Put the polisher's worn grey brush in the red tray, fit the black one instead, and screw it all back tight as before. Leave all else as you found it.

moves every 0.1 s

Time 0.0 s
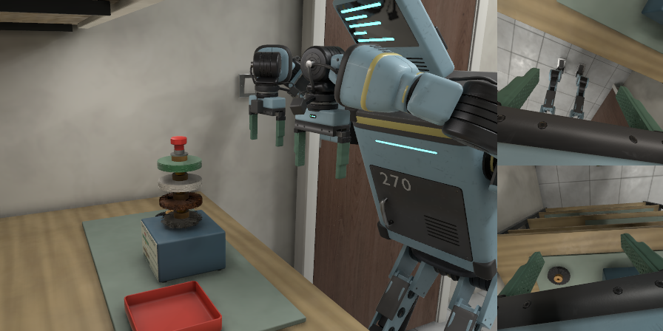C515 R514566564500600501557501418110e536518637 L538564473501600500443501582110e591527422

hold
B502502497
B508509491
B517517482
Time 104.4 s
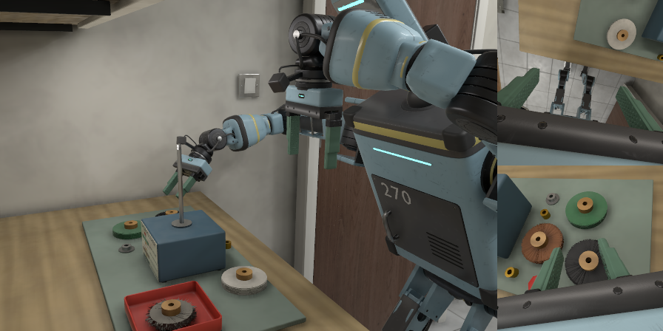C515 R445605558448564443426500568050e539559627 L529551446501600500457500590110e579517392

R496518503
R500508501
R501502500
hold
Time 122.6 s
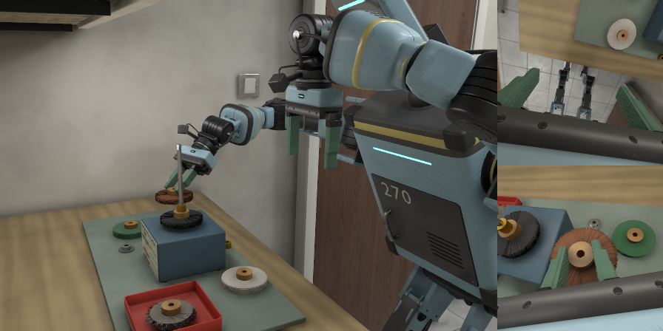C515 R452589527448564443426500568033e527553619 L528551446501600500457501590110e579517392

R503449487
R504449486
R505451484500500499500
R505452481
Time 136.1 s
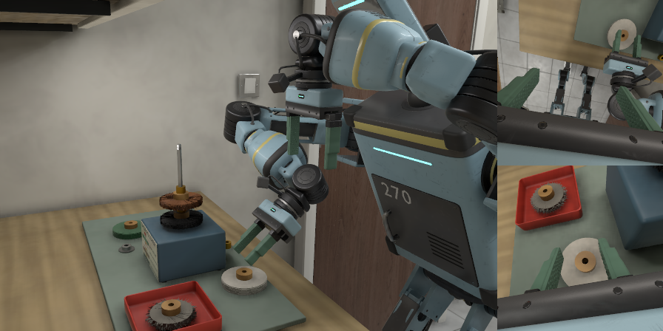C515 R497610468431564467457500590051e496550548 L528552446501600500457501590110e579517392

hold
hold
hold
R500510500
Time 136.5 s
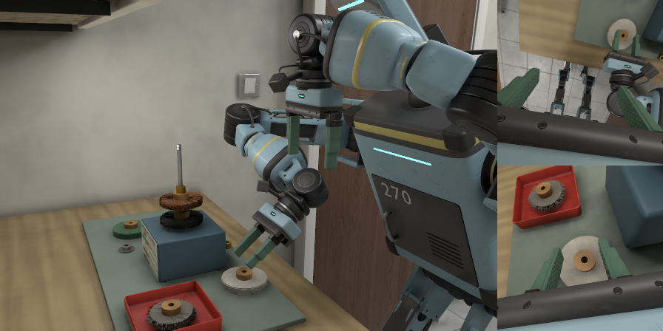C515 R497611468431564467457500590051e496551548 L529551446501600500457501590110e579517392

R500519500
R500520500
R500514500
R500508500
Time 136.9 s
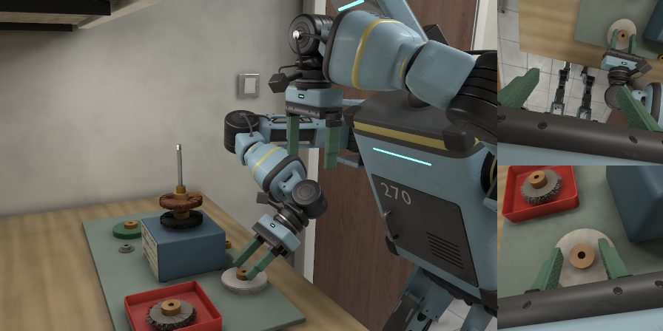C515 R497619469431564468457500591051e496556547 L528551446501600500457501590110e579517392

hold
hold
R500500500500500500472
hold
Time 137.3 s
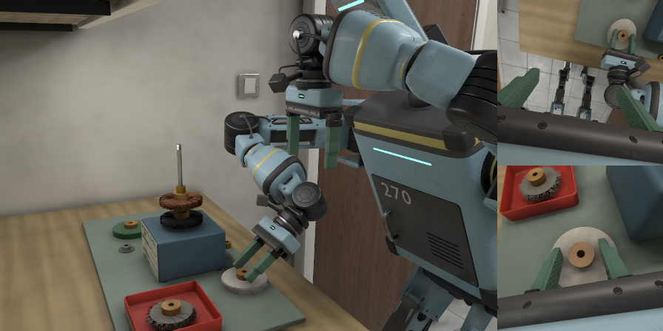C515 R497619468431564467457500590046e496556547 L529551446501600500457501590110e579517392

hold
hold
hold
hold
R500489500e500490501
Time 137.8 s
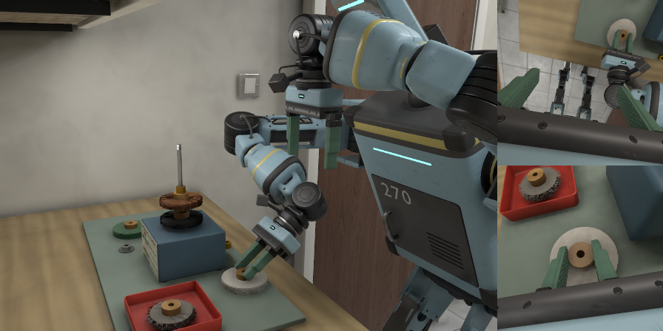C515 R497619468431564467457500591032e496556547 L529551446501600500457501590110e579517392

R500476500500499500500e500481505
R499462501500497500500e500474514
R497453502500495500500e502468520
R495448504500494500500e504467525
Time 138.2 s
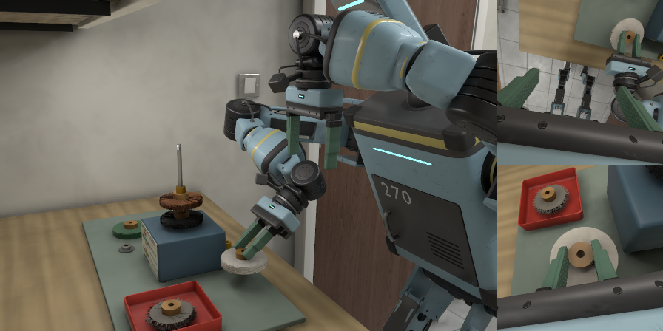C515 R497605469432564464454500589032e497546552 L529551446501600500457500590110e579517392

R493447505500494500500e506468529 Le500500500
R491448507500494500500e508471532
R489447508500494500500e510473533
R487449509500494500500e511479532
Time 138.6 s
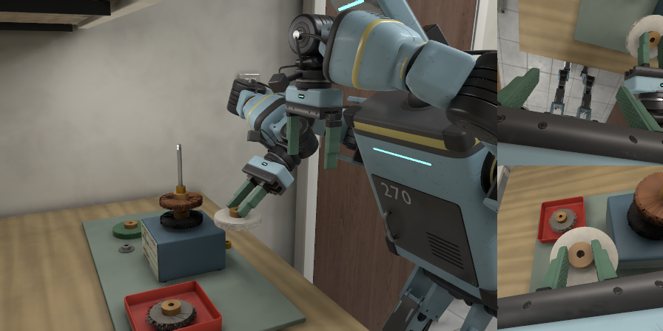C515 R494585471435564459446500584032e500533565 L528551446501600500457500590110e579517392

R485449510500494500500e512482533
R482451513500494500500e513486532
R480452514500494500500e513488531
R478454515500494500500
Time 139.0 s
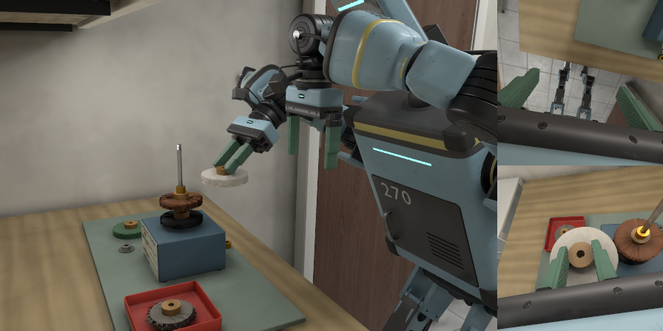C515 R487563476439565453439500579032e505526579 L529551446501600500457500590110e579517392

R475457517500494500500
R471461519500494500500
R467466521500494501500
R464476523500494501500
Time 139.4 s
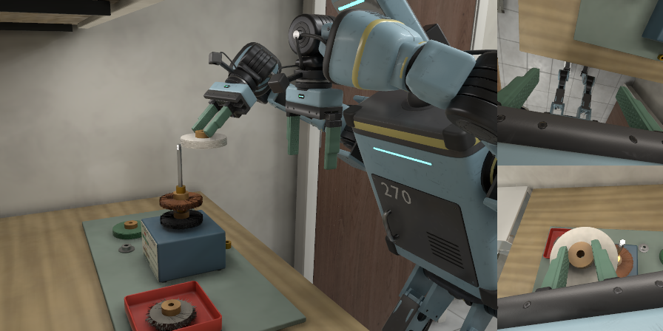C515 R474544485445565447431500572032e509527588 L529551446501600500457500590110e579517392

R463488523500495500500
R471502517500496500500e503509512
R482511510500497501500
R492512505
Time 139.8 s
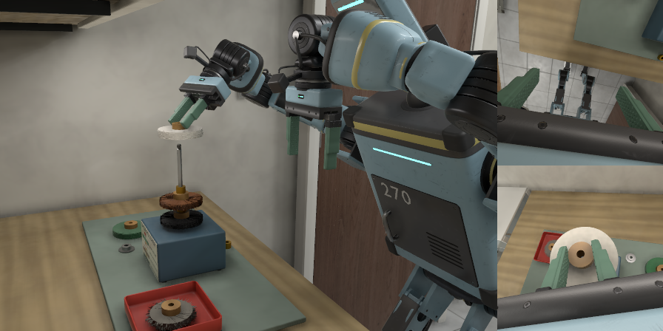C515 R461543492448564444427500568032e510531593 L528552446501600500457501590110e578517392

R498509501
R500507500
R501506500
R501506500
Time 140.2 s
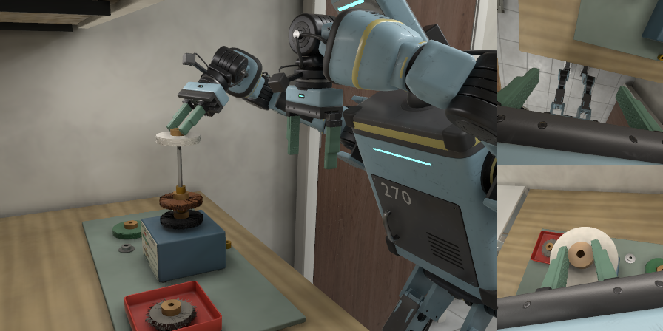C515 R461546493448564444426500568032e510532594 L529551446501600500457500590110e579517392

R500505500
R500503500
hold
hold
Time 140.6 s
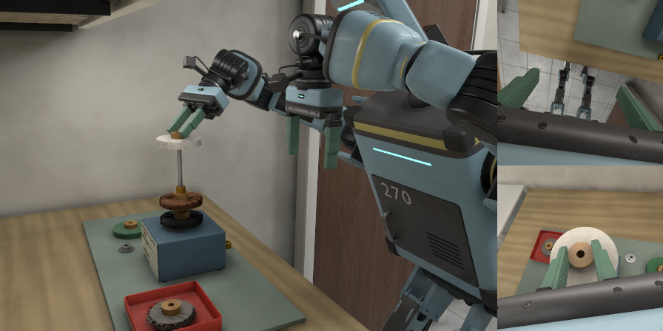C515 R461547492448564444426500568032e510533595 L528551446501600500457501590110e578517392

hold
R500509500
R500520500
R500533500
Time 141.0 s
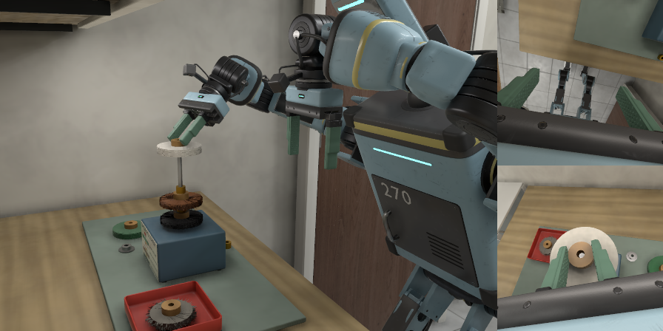C515 R461553492448564444426500568032e510535595 L529551446501600500457501590110e578517392

R500540500
R500539500e500511505
R500533500
R500522500
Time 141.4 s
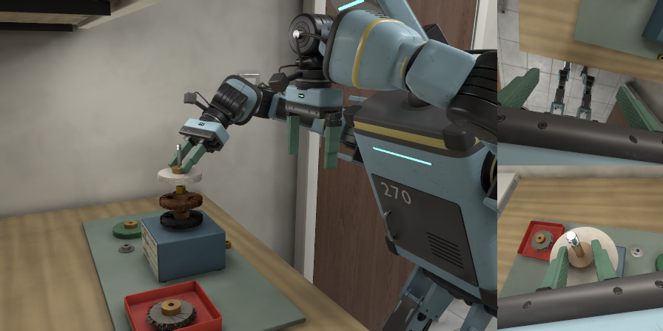C515 R461567492448564443426500568032e510540597 L528551446501600500457500590110e579517392

R500515500
R500507500
hold
hold
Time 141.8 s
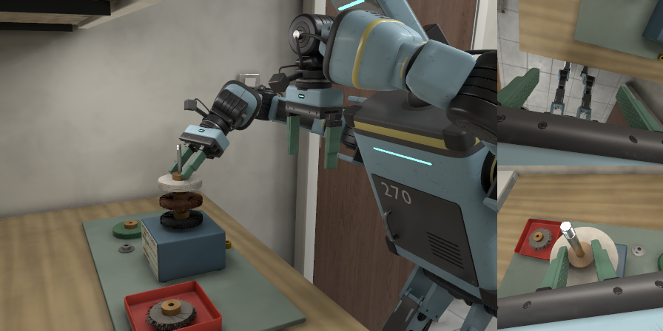C515 R461571492448564443426500568032e510542598 L529551446501600500457501590110e579517392

R500501500500500499518
hold
hold
hold
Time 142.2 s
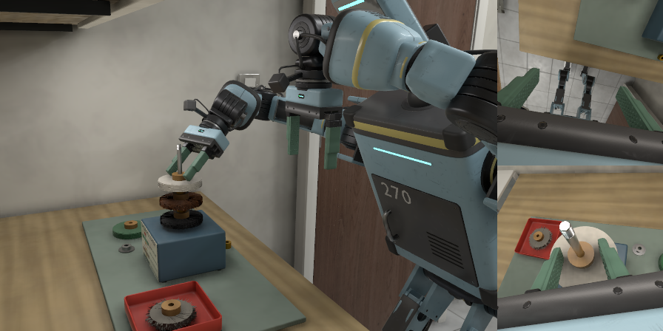C515 R461571492449564443426501568050e510542598 L529551446501600500457501590110e579517392

R503496503
R507490508
R514487514500497501497
R521488519500492500500
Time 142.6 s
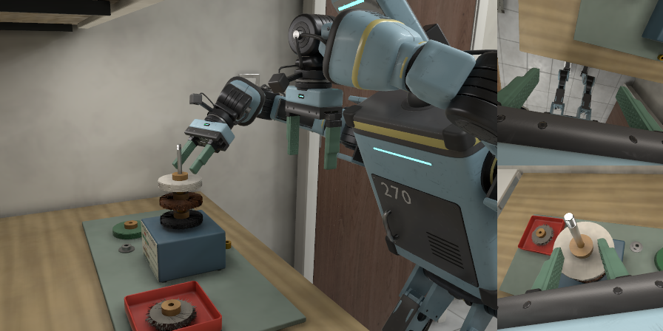C515 R465568497450564442424500565047e512542601 L528551446501600500457500590110e579517392

R527497523500488500494
R531510525500485500500
R532523525500483500496
R530533522500482500500
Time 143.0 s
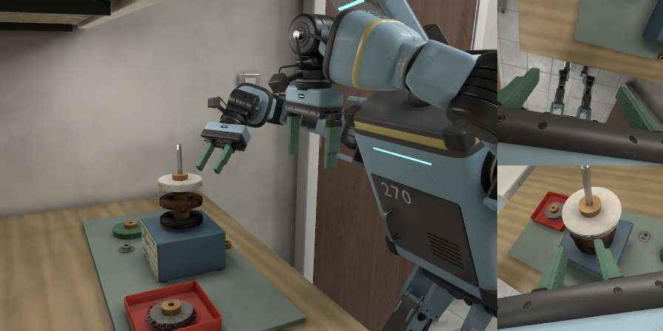C515 R479573507464564432411500546039e522548615 L529551446501600500457500590110e579517392

R525540518501481500500
R520545514501481499500
R515547511500482499500
R511549508500482500500
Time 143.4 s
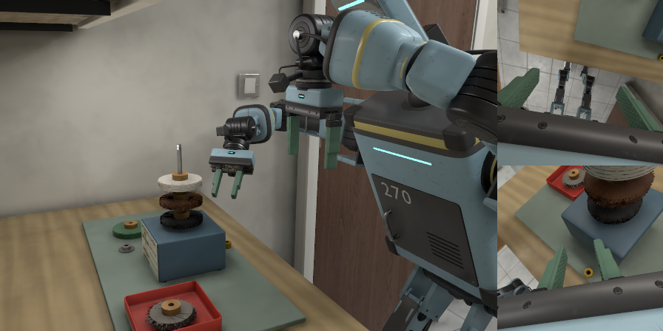C515 R487592513484564425402501521039e531555622 L529551446501600500457500590110e579517392

R507549505500482501500
R503549502500482500500
R501541500500485500500e485503489
R500531499501491501500
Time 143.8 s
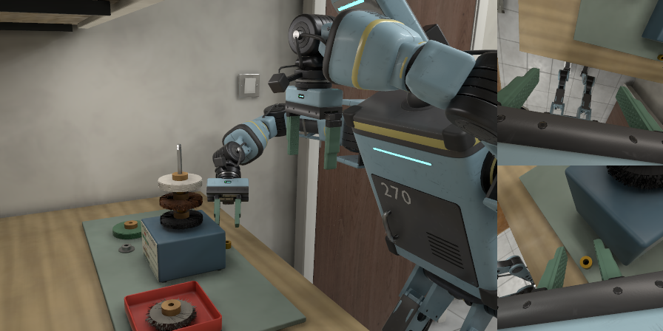C515 R488610514501564423400501500039e527558619 L528552446501600500457501590110e579517392

R499517500501495501500
R501508500
hold
R500500500
hold
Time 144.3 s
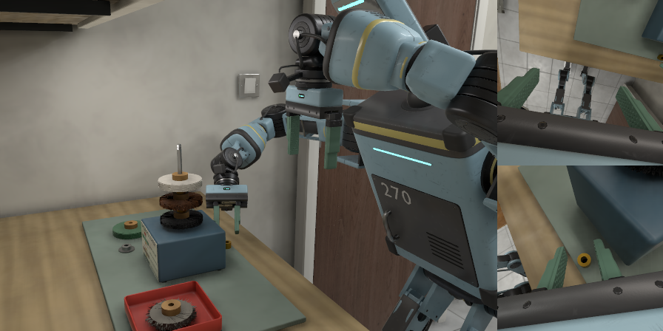C515 R488615513504564424400500495039e526558618 L529551446501600500457501590110e579517392

R500505500
R500515500
R500521500
R500519500
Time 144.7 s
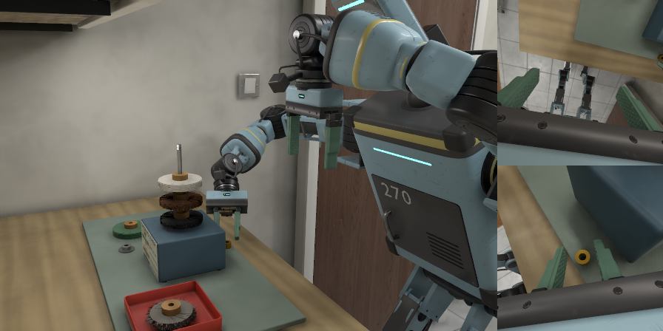C515 R488620513504564424400500495039e525560617 L529551446501600500457501590110e579517392

R501512500
hold
hold
R500500500500500500470
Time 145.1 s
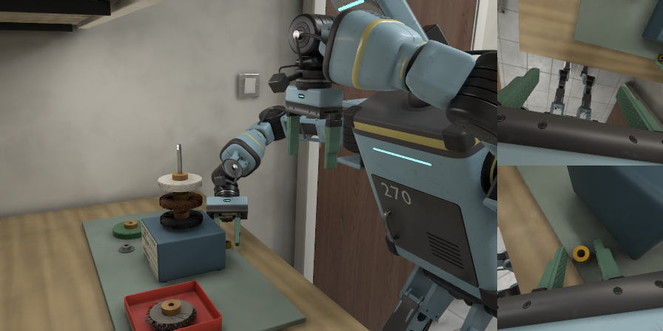C515 R488623513504564424400500495039e524560617 L529551446501600500457501590110e579517392

hold
hold
hold
hold
hold
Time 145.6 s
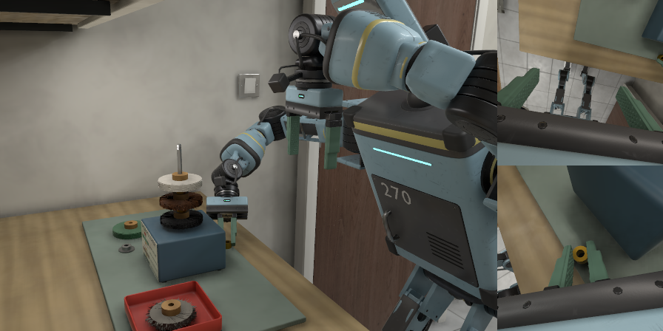C515 R488623513504564424400500495019e524560617 L529551446501600500457501590110e579517392

R499489500500502500500
R498476499500504500500
R496461498500508500500
R494450497499512500500
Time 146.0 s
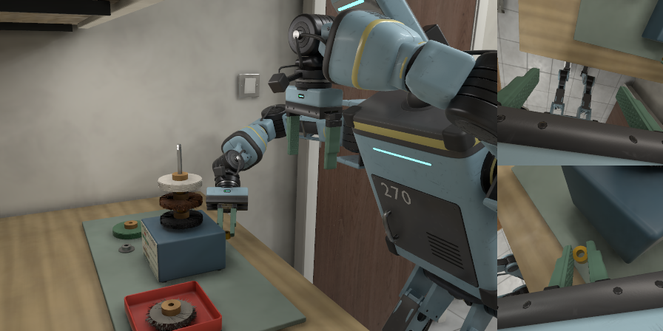C515 R488616513501565424400500500019e526558619 L528551446501600500457501590110e579517392

R493446495500513500500
R491445494500514500500
R490445493500514500500
R489445492499514500500e494487495
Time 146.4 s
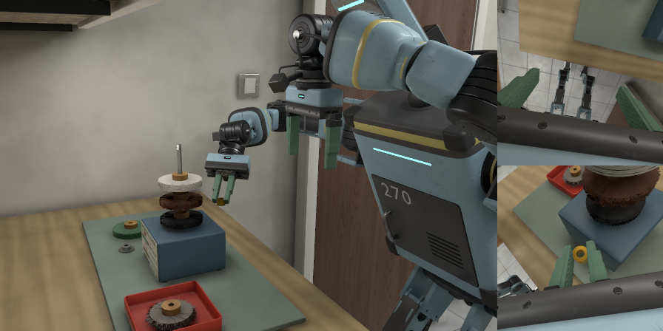C515 R484590511483565426402500522019e528555620 L529551446501600500457501590110e578517392

R488446491499514500500e491484491
R486446490500514500500e488481487
R484448488500514500500e484478482
R482449486499514500500e483476479
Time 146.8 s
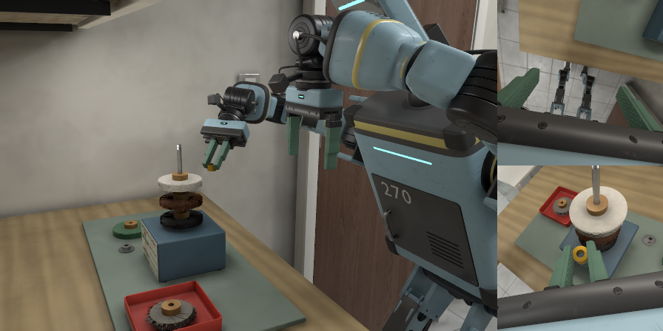C515 R478567507468565431409500541019e523546615 L528552446501600500457501590110e578517392

R480450484499514500500e482473475
R478453481500514500500
R474464477500513500500
R472477476500512500500
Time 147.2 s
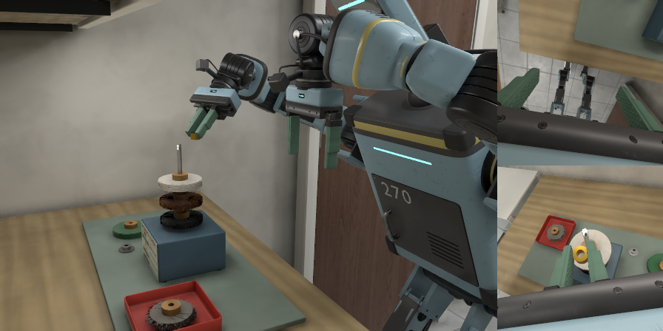C515 R468548499455565438419500559019e515535603 L529551446501600500457501590110e579517392

R477493481500510500500
R485506488500507501500
R493511495
R498509499499501500500
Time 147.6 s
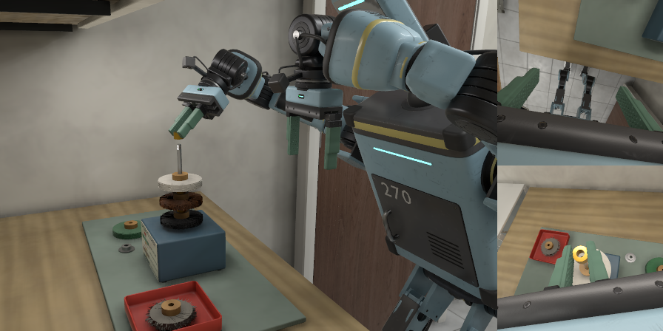C515 R461548493448564444426500567019e511532595 L528552446501600500457501590110e579517392

R500507500
R500506500500500500500e501499501
R500506500
R501505500
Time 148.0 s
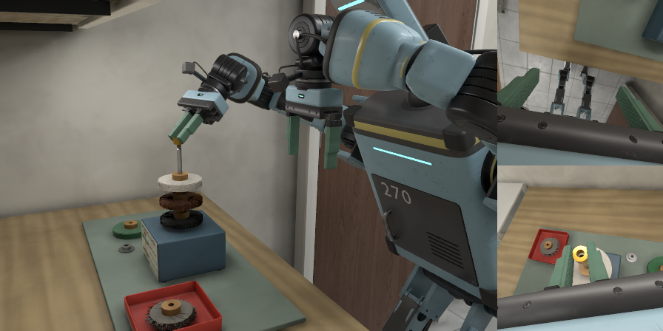C515 R461551492448564443426500567019e511532595 L529551446501600500457501590110e579517392

hold
R500501500
hold
R500500500
R500502500
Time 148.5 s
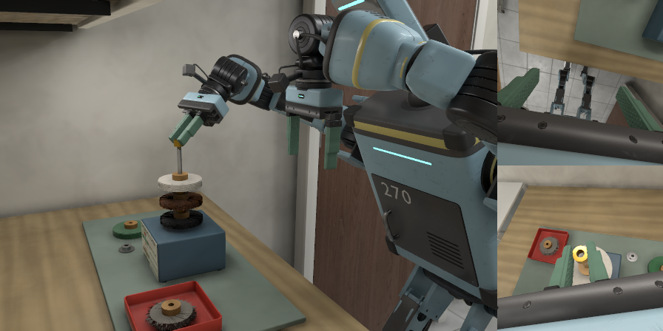C515 R461552492448564443426500567019e511533596 L529551446501600500457501590110e579517392

R500511500
R500521500
R500530500
R500532500
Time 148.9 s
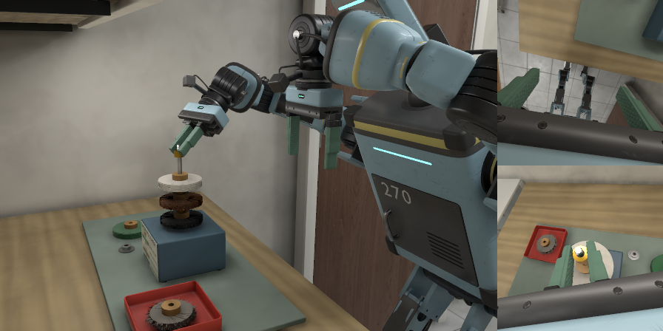C515 R461560492448564443426500567019e510536597 L529551446501600500457501590110e579517392

R500527500
R500517500
R500508500e501500502
hold
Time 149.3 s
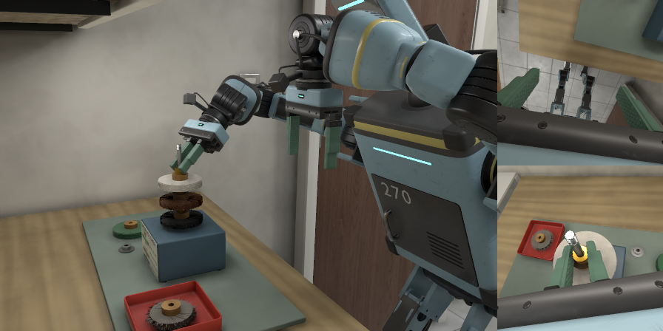C515 R461568492448564443426500567019e510539597 L528551446501600500457501590110e579517392

hold
hold
R500500500500500500519
hold
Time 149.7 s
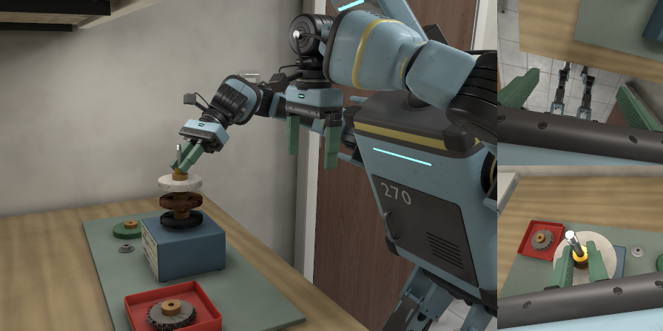C515 R461568492448564443426500567022e510539597 L529551446501600500457501590110e579517392

hold
R500500500
R501499501
R505494506
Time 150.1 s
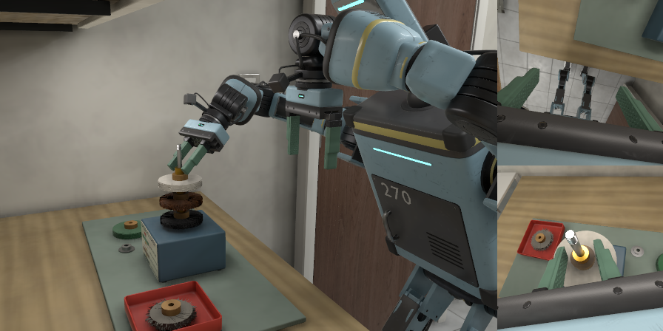C515 R461568493448564443426500567038e510539598 L529551446501600500457501590110e579517392

R509488511
R510486517
R506489523500500500504
R495498531
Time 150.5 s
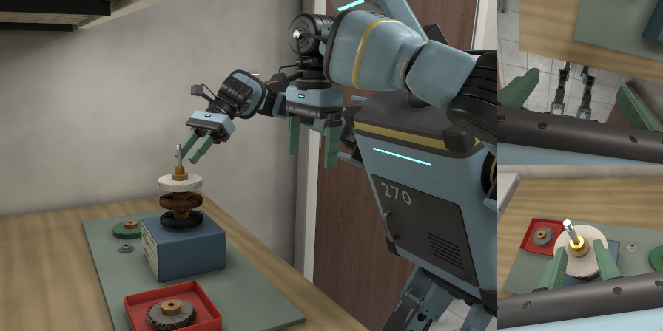C515 R464563500448564443426500567039e514540604 L529551446501600500457500590110e579517392

R484507538501500500506
R474515539
R468520535500500500503e512511515
R465525531
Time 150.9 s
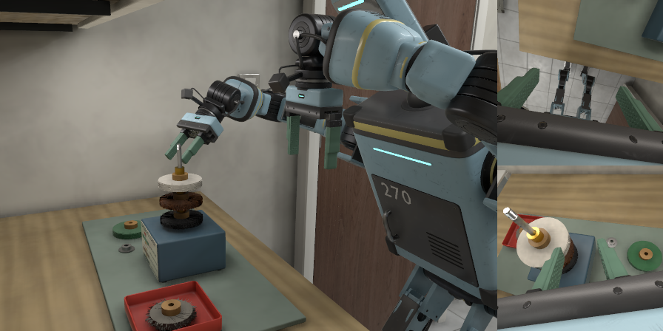C515 R455568515448564443426500567048e520545612 L529551446501600500457500590110e579517392

R464525528
R464528526
R464529524
R464531522
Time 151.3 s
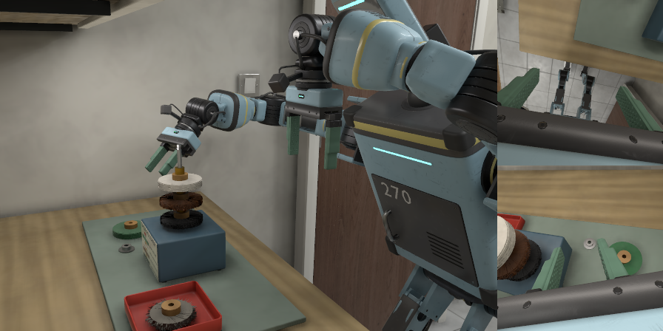C515 R441578525448564443426500567048e521549613 L529551446501600500457501590110e579517392

R465533520
R467536517
R469538515
R474541512
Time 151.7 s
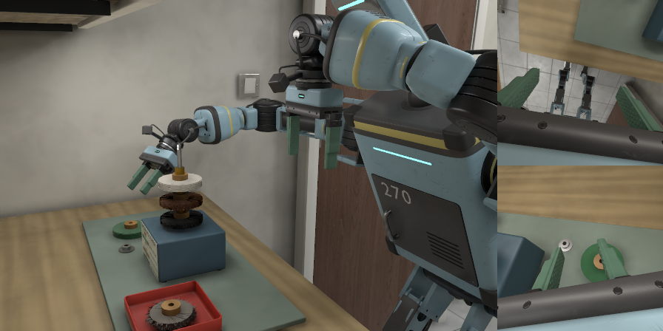C515 R424595534448564443426500567048e516554609 L529551446501600500457501590110e579517392

R480541509e489510487
R488534505
R495524502
R500513500
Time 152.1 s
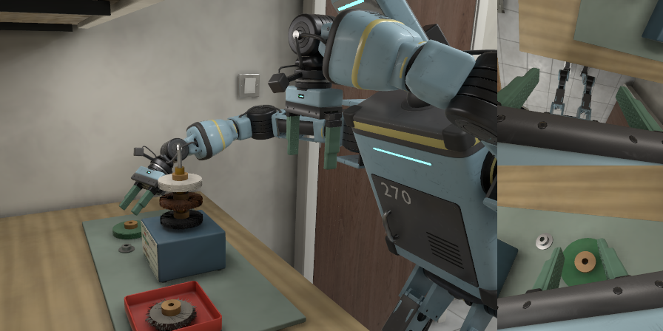C515 R419610537448564443426500567048e513558604 L528551446501600500457501590110e579517392

hold
R500500501
hold
hold
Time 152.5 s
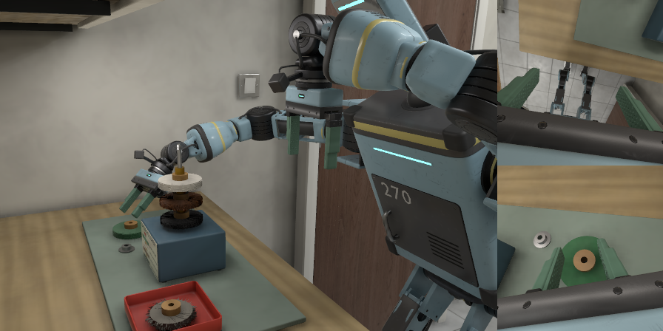C515 R419611537448564443426500567048e513558604 L529551446501600500457501590110e579517392

R500510500
R500519500
R500520499
R500515499
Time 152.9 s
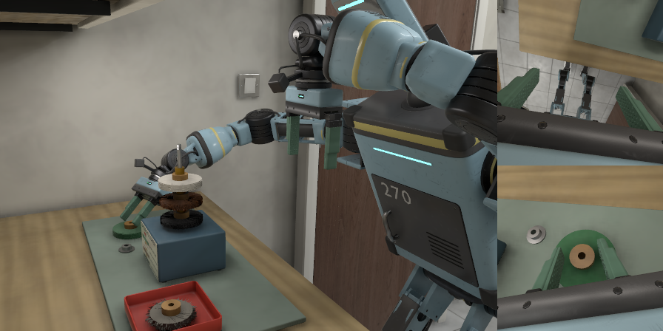C515 R418618537448564443426500568048e512561603 L528551446501600500457501590110e579517392

R500508500
hold
hold
R500500500500500500475
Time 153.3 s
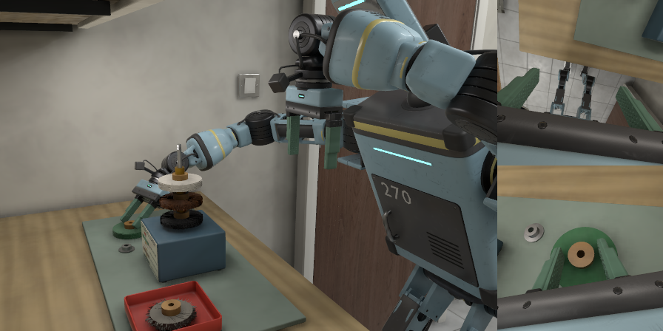C515 R418619537448564443426500568048e512562603 L529551446501600500457501590110e579517392

hold
hold
hold
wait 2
R501489499
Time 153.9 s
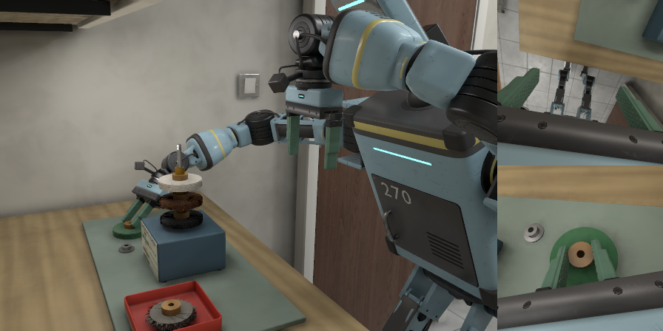C515 R418619537448564443426500568032e512562603 L529551446501600500457501590110e579517392

R502475498
R505460494
R510452490
R514447486
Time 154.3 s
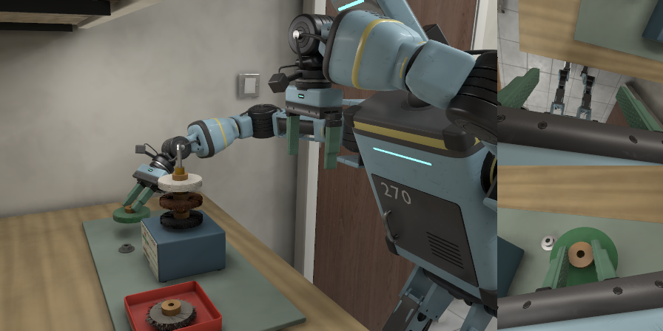C515 R421604534448564443426500568032e514556606 L528551446501600500457501590110e579517392

R516448483e504480505
R517449481e503480502
R519451480500500499500
R520450478
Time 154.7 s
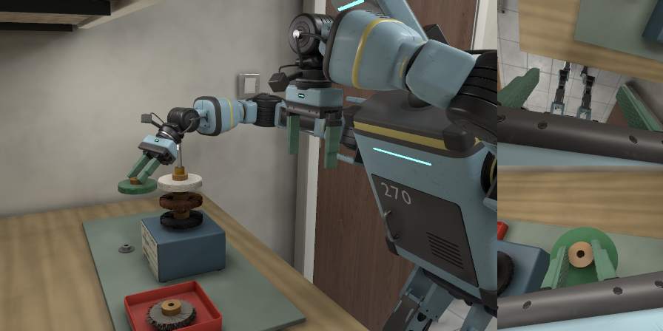C515 R428582527448564443426500568032e516548607 L529551446501600500457500590110e579517392

R521454477
R522453476
R523454475
R525456474e498480491
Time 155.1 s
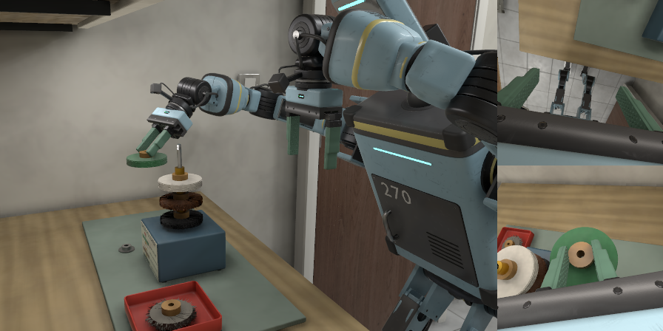C515 R437564518448564444426500568032e515541605 L528552446501600500457501590110e578517392

R526458472e498478489
R528461470e497479487
R530465468e497478485
R532473466
